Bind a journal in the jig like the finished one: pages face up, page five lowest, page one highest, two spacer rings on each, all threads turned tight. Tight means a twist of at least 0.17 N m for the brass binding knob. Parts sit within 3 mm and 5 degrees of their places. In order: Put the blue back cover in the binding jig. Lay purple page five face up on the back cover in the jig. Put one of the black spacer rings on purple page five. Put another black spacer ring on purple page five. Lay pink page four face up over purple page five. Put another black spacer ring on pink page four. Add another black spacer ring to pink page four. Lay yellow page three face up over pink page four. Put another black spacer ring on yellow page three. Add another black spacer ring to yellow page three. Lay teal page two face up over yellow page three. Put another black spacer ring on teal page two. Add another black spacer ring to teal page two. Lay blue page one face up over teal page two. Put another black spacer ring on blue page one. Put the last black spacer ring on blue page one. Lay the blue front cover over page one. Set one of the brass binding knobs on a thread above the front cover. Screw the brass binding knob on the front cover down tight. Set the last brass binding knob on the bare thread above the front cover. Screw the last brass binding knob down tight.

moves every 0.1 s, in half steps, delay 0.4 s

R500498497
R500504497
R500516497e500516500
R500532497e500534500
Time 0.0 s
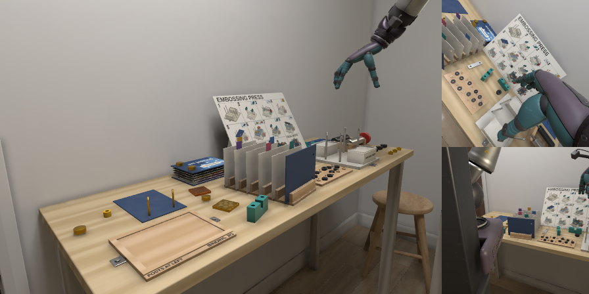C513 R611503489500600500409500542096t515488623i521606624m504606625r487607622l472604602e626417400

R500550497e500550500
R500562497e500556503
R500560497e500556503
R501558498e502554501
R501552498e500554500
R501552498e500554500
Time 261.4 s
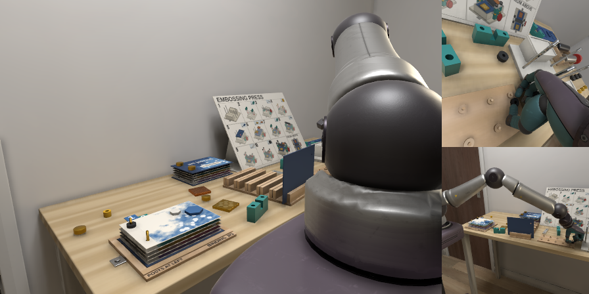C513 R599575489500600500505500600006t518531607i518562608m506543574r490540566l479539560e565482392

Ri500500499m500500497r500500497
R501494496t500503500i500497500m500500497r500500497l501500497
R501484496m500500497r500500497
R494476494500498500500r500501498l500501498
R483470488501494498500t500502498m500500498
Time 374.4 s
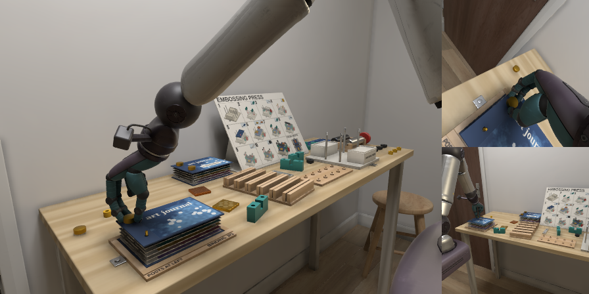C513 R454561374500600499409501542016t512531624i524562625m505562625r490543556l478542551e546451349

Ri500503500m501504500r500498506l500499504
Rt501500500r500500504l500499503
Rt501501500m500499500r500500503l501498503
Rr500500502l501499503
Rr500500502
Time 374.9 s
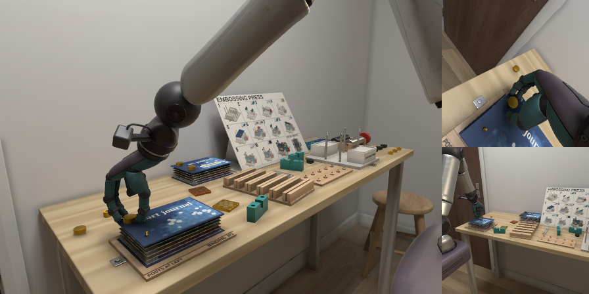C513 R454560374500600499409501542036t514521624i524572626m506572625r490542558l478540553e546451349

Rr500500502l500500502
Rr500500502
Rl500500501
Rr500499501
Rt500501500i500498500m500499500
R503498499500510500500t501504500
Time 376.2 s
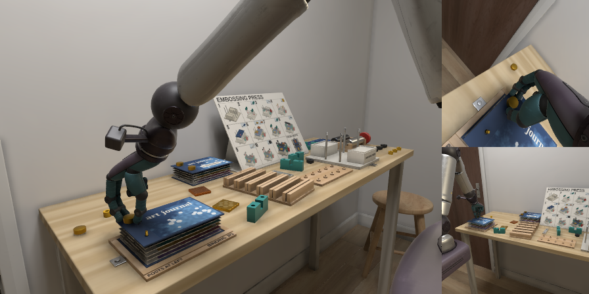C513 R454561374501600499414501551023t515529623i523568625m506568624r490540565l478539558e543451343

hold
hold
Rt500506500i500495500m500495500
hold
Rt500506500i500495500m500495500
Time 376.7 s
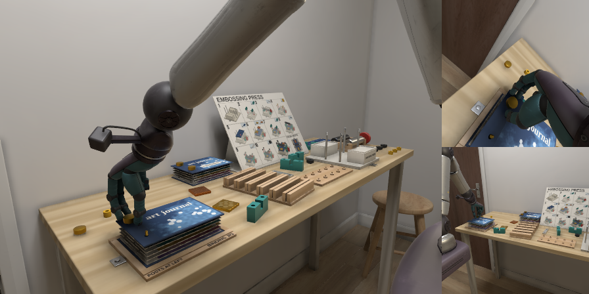C513 R454560374500600500422500562031t515524624i524570625m506570625r490540566l478540559e540451337

Rt500505500i500495500m500495500
Rt500499500i500495500m500495500
Rt500502499i500499499m500499499
R504500501500506500500t501518494i499493497m500493496r500500499l501500499
R504500499500514500500t504533487i498486495m499487494r500500497l501500497
R502498501500524500500t505541479i497481492m499482491
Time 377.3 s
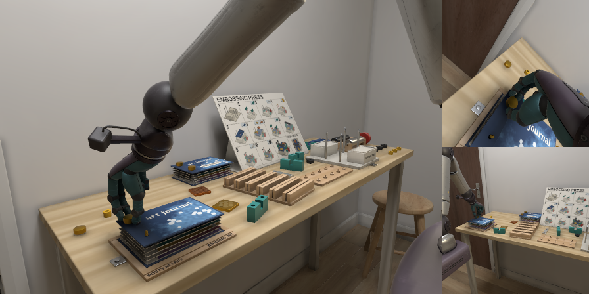C513 R454560374500600500422501562020t515529625i524565626m506564626r490540566l478540559e540451337

R500496500500532500500t505539480i496480492r500500497l500500497
R500496500500538500500i496479492r500500497
R500496500502542501500r500500497l500500498
R502496501502544501500t509537481m500483491r500500497l501501498
R500496500502544501500
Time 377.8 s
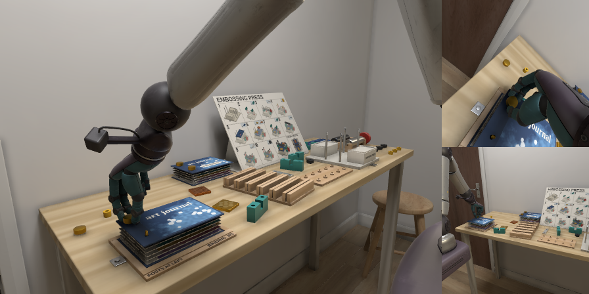C513 R454561374501600499426501567015t515533624i525563625m505561624r490540563l479540557e539451335

R500496500500544500500t511537481m500482491r500501497l500501498
R500496500500542500500
R500496500500542500500
R500496500500542500500t513538481i493481492r499501499l500501499
R500496500500544500500
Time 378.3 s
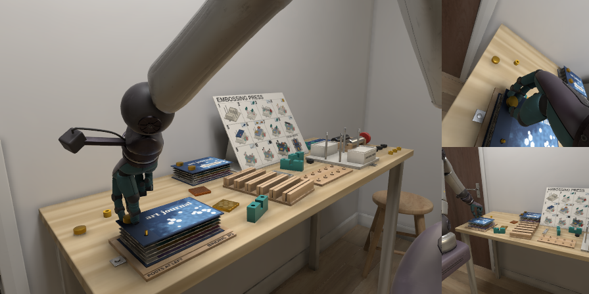C513 R454561374500600500449501586013t511534623i527561625m506562625r491540559l479540554e535452327

R502496501500542500500t515538480m497481490r500501499l500501499
R501496498500530500500
hold
Rt515539480r499502499
hold
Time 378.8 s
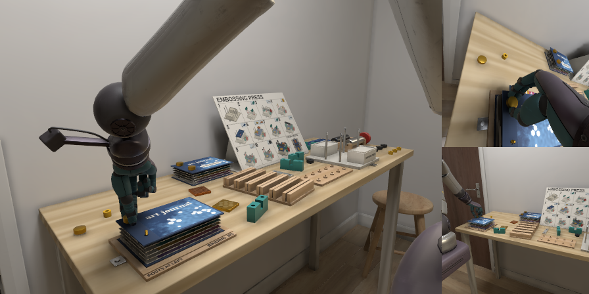C513 R454561374500600499477501597014t510533623i525562625m508562625r490541557l478542552e530456323

Rt513539479i497478491m498485492
hold
hold
R502498501i496477490m499488494
Ri496478491m499489494
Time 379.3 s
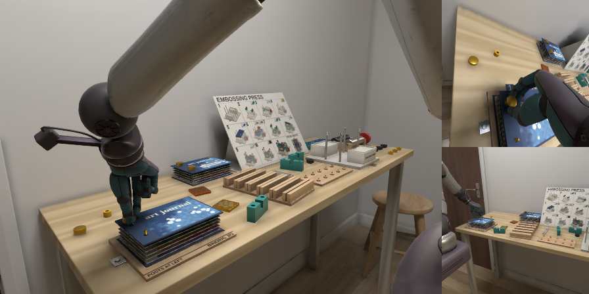C513 R454561374501600499490501599013t514532624i523563625m507559624r490543556l478542551e527457322

hold
Ri499476490
Rt506524490i499484495m500496498
Rt500503499i498496499m500505503
Rt498497500i498500499m500510504
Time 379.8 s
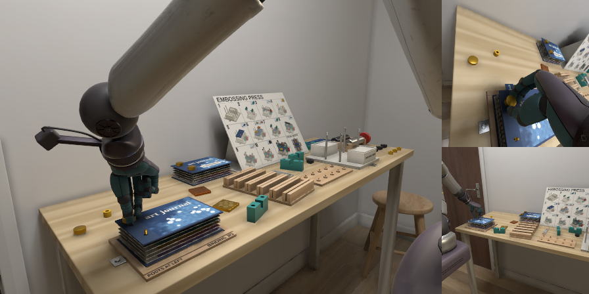C513 R454561374501600500490501599013t515533624i521564625m506557623r490543556l478542551e528457322

Rt498495500i499502499m501511504
Rt499491500i499506499m501514503r500499501l500499501
Rt500489500i500510500m501517502l501498504
Ri501504501m500512502r500498506l500499503
Rt500497500i502499500m500505501r500499504l501498505
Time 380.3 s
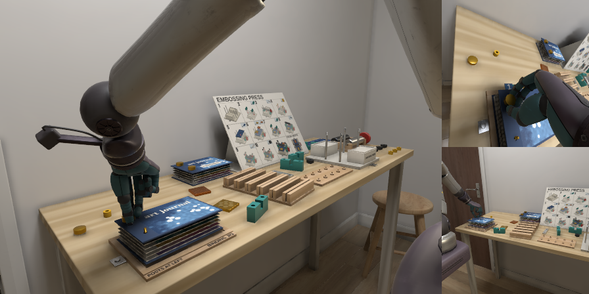C513 R455560374501600500490501599013t516532624i522567626m505553621r490543556l478542551e528457322

Rt500501501r500499506l500500503
Rr500499505l500500503
Rr500499504l500500502
Rr500500502
Rr500500501
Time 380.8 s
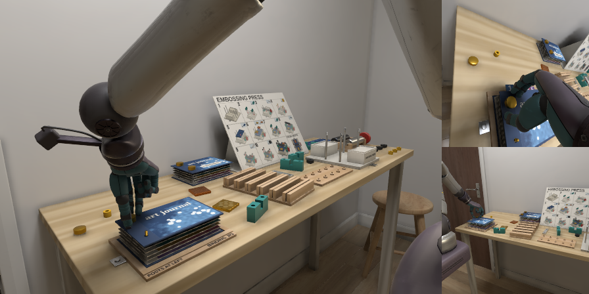C513 R454560374500600499490501599038t515520624i523573626m506573625r490541560l478540555e528457322

Rl501500501
hold
Rl501499501
Rt500502500i500498501m500497501
R501498498500492500500t500506499i500498500m500498500
R496496499499480502500t500502500m500498500
R498496499499458502500
R500496500500436500500
R504496501500414500500t500499500
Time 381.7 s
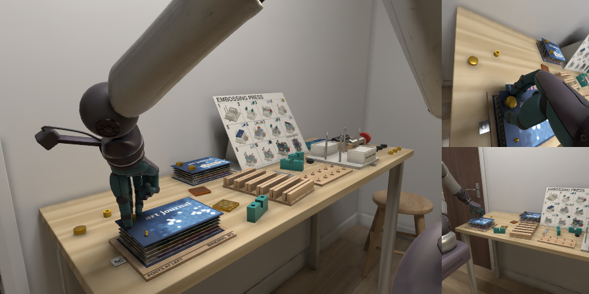C513 R454561374500600499490501599035t515522625i524571625m506572625r490540566l479539560e528457322

R502496501500400500500
R504498501499396502500
R502498501499400502500
R502498501499408502500e561500628
R501496503499412502500e563516641
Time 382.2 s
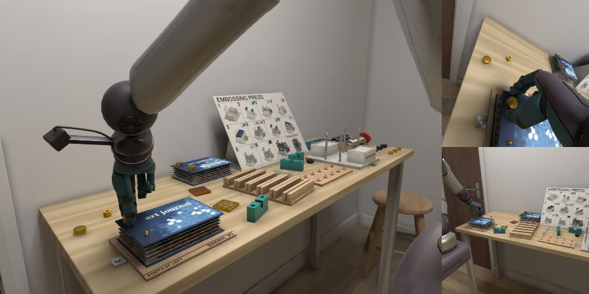C513 R454560374501600499458501591031t515524624i524570625m506570625r490540566l479539560e533453325

R501498503499412502500e564534652
R499498502499412502500
R499498502497404501500i500500501e565584675
R499498502497390501500
R501496504497396503500
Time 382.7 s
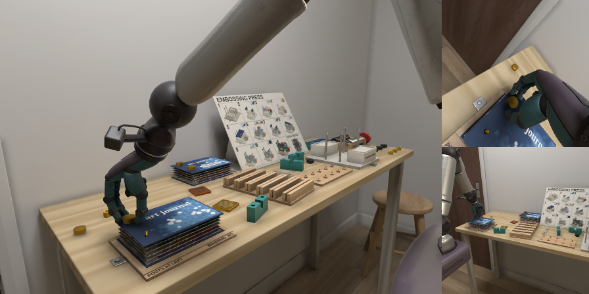C513 R454561374502600500409502542031t515524624i524570625m506570625r490540566l479539560e545451348

R501496504496430505500m500502501
R503496503497466503500
hold
Rm500499500
Rm500499500
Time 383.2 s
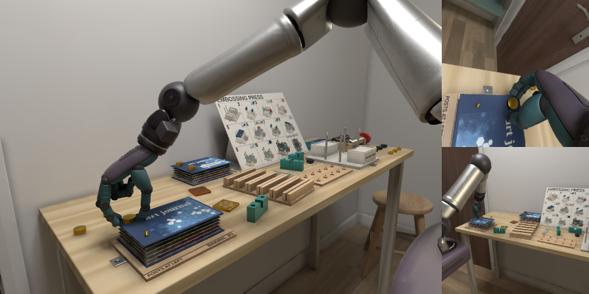C513 R453561374502600501404502472031t515524624i524570626m506569625r490540566l479539560e557468382

hold
hold
R501500498
hold
R501500498
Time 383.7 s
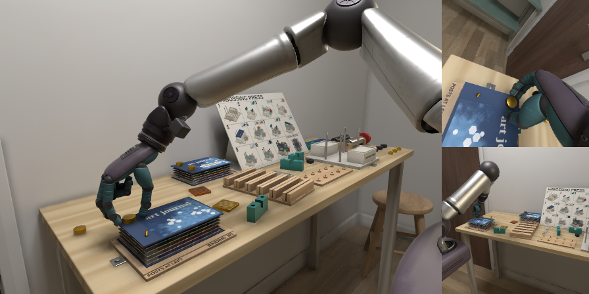C513 R453560375500600500409500458031t515524624i524570626m506570626r490540566l479539560e558474387

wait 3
R504498499t500505500i500493500m500494500
R507498498
Rt500505500i500492499m500494499
Rt500504500i500497499m500494500
Rt500499500m500495500
Rt500508498i499494499m500497499
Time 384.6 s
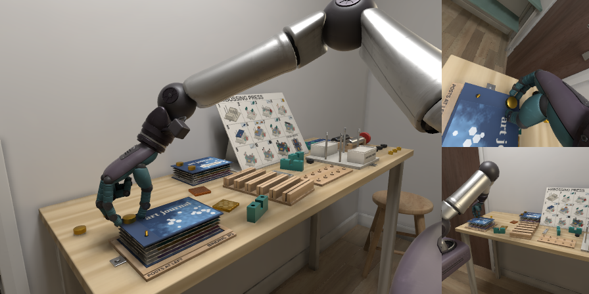C513 R453560374501600500409500458025t515526624i524566626m506566626r490540566l479539560e558474387

R502500501500506500500t502523492i498487496m500491495r500500497l500500498
R502498501500512500500t503530488i498484494m499488493
R503498499500524500500r500500497l501500497
R503498499500532500500t503529488i497484494m500488494r500500497
R503498497500538500500i496483494r500500497l501501497
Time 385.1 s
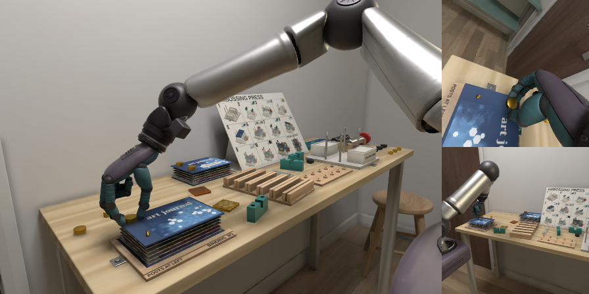C513 R454561374501600500409500459017t515529624i524562626m506561625r490540565l479539559e558474387

R503498499500540500500t505528489m500488495r500500497
R503498499502540501500t507530487i496482493m499486493r500500497l500500498
R503498499502540501500t509534485i495481493m499484492r500501497l500500498
R503498499502532501500t511537482i495479492m499482491l500500498
R503498499500524500500t512538481i495479491m499481490r500501498l500501498
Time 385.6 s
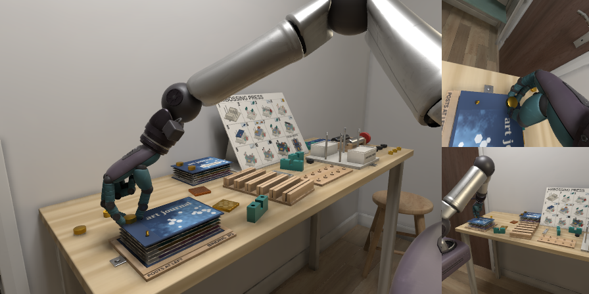C513 R454561374501600499403500477015t512531623i525561625m507561625r490540561l479540555e558468382

R502498501500518500500t513538481r500501499
R503498499501516498500t513538481r500501499l500501499
R504498499503514499500
R503498499502514501500
R504498499500514500500t515539480i493480491m496480489r499501499l500501499
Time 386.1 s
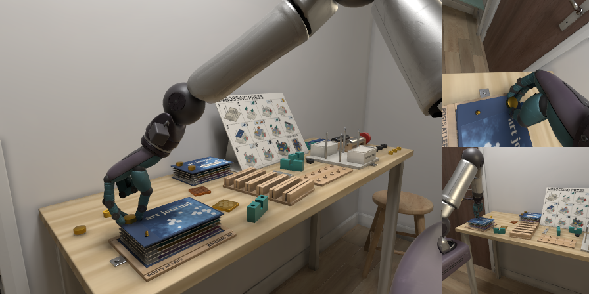C513 R454561374500600499400500501013t510532623i527559625m509561625r490541557l478540552e554459369

R503498499500514500500
R503498499500514500500
R504498499502514501500t516539480r500501500
R504498499503514499500
R503498499501514498500t515540479i494478490
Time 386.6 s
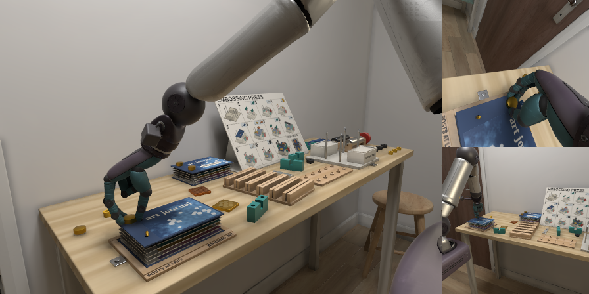C513 R454561374500600499401500511014t511532623i527560625m510561625r490542556l478542551e552456364

hold
R504498495500506500500t511540479i491477489
R502498492t509539480i487476489m496485492
hold
Ri497474490m498487493
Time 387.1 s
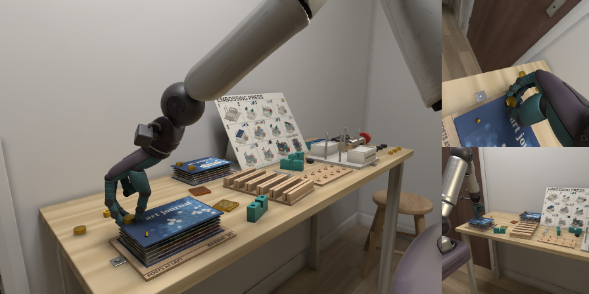C513 R454561375501600500402501521013t518531624i532559625m509558624r490543556l478542550e550454359

Rm499489494
Rt505536481i494473488
Rt507533483i486469485
Rt510531483i485468484
Rt511531483i488470486m500502501
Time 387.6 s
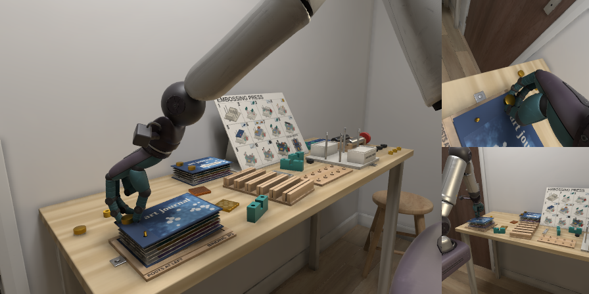C513 R454560375500600500403500522007t521534623i530565627m506547618r490543556l478542550e549453357

R502500501i492470487m500505504
R502500501t504533483i492465485m500502504
Rt495521489i496481492m500500503
Rt495520489i498479491m500499501
Rt495522488i495478491m500498500
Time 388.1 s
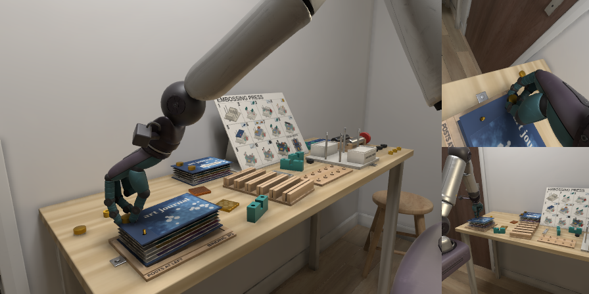C513 R454560374500600499402500522000t526546619i525557624m505540614r490543556l478542550e549453357

hold
Ri496475489
Rt495521486i494476489m500498500
Rt497516489i495479492m500502502r500500501l500500501
Rt493498498i498494497m501514506r500499502l501498502
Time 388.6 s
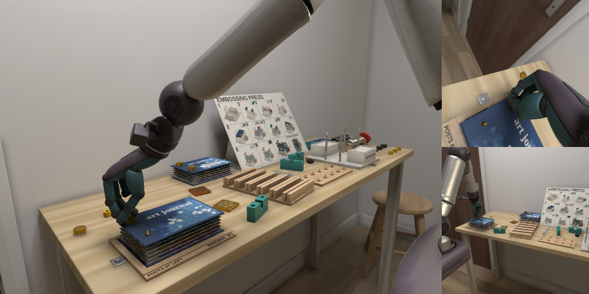C513 R454560373500600499402500522000t526552618i524557626m505539616r490543556l478542550e549453356

Rt490475504i502510500m501526508r500499505l501497505
Rt492465506i505513500m501531509r500498505l501498508
Rt491463507i503515500m501528507
Rt493470505i502508500m501525505r500500502
Rt498492502i501502500m501524507r500500502
Rt501503501i500499500m501523507r500500502
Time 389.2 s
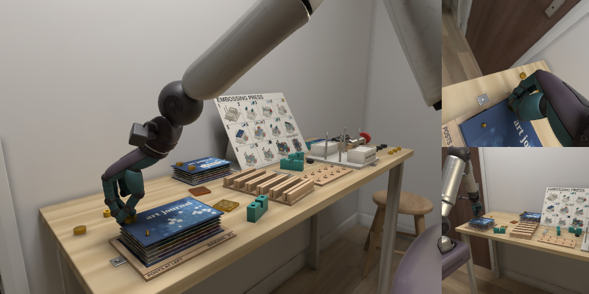C513 R453560373500600500402500522000t523551616i521561626m505546618r490542559l479540553e549453356

Rt502507500m500498500r500500502
Rt501505500i500499499m500493499r500500502
Rm500490499
Rt500502500i500499499m500492499r500499501
hold
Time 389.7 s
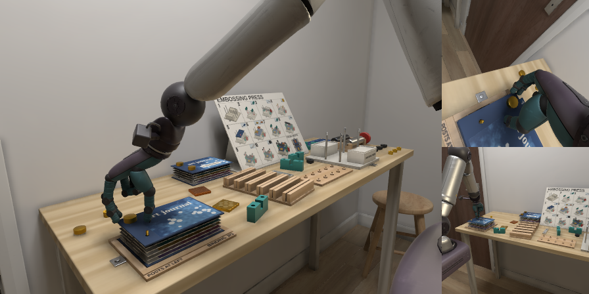C513 R454560374500600500403501522046t514517624i524574626m507583627r490541564l479539559e549453357

Rm500499500
hold
hold
R502498501500488500500t500502500i500499500m500498499
R500498500500474500500t501513498i499493499m499492498r500500498l500500499
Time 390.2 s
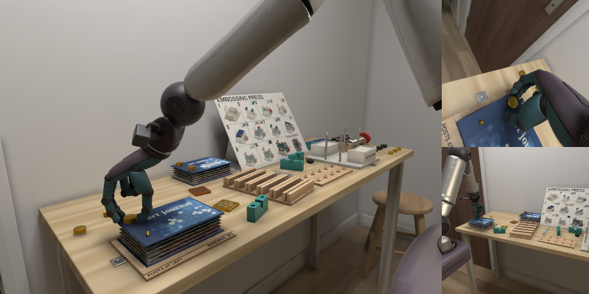C513 R454560374501600500402501522035t515521624i524572625m507571625r490540566l479539559e549453357

R500500500500452500500t500504500i500498500m500497499r500501500l500499500
R500498500500432500500t501514497i499493499m500493498r500500498l500500498
R501498503500406500500t499495501i501502500m500504501r500500501l500500501
R501496504497392501500t499493502i501503501
R502494507497414503500t499491502
R503496505t499494501m500502501
R504498501499482502500
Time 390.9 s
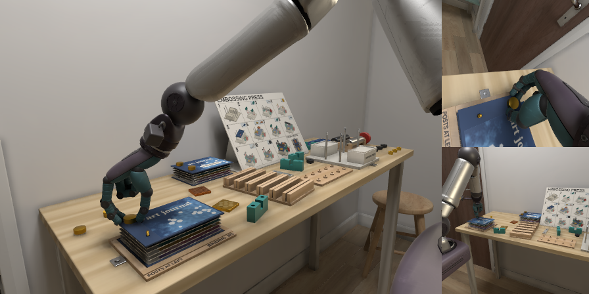C513 R454561373502600501400502493021t516530623i523567625m506565624r490540564l479539558e555463376

Rt500501500
Rt500503500
hold
Rt500508500i500494500m500495500
hold
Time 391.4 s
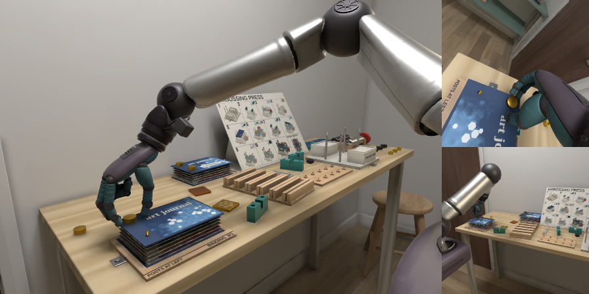C513 R454560374501600500413501450035t515521625i524570626m506570625r490540566l478539560e558477389

Rt500507500i500494500m500494500
R503500499t500507500i500498500m500494500
Rt500507499m500494499
Rt501510497i499494498m500496498
R503500499500504500500t503525490i498486495m499489494r500500498l501500498
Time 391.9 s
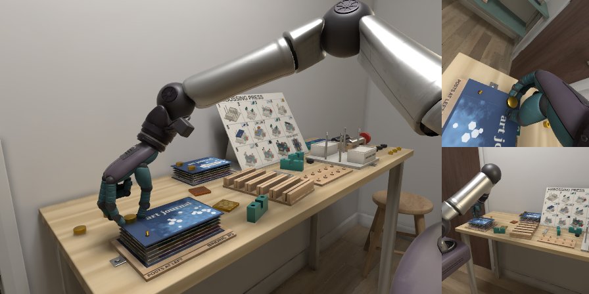C513 R454560374501600500414501450022t515528625i524566626m506566626r490540566l478539560e558477389

R503500499500508500500t505537482i497479492m499483491r500500497
R503498497500518500500r500500497l501500497
R501498496499528502500m500483492r500500497
R501498496499536502500t506535483i495480493r500500497l501500497
R501498496502538501500t508538480i494478492m499481491r500500497
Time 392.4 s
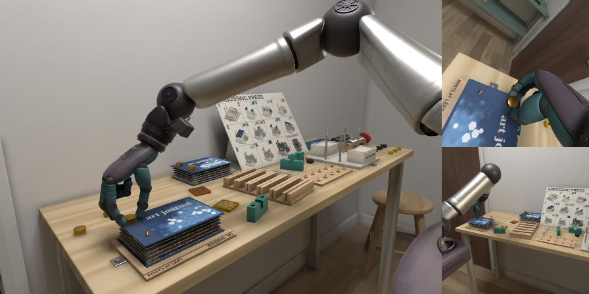C513 R454561374501600500413501451016t514532624i525564625m506563625r490540565l479539559e558477389

R501498498502536501500m499481490r500500497l500500498
R500498500500528500500t511539479i494479491r500501497l500500498
R502498501500520500500l500501498
R502498501500516500500
R503498499502514501500t513539479r499501498l500501499
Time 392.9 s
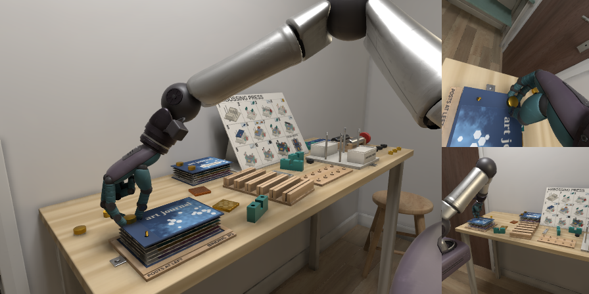C513 R454561374501600500404501473013t510534624i526562625m504562625r490540560l479539554e558468382

R503498499502514501500
R503498499502514501500t515539479r500501499l500501499
R503498499500514500500
R503498499500500500500t516540479r500502499l500501499
hold
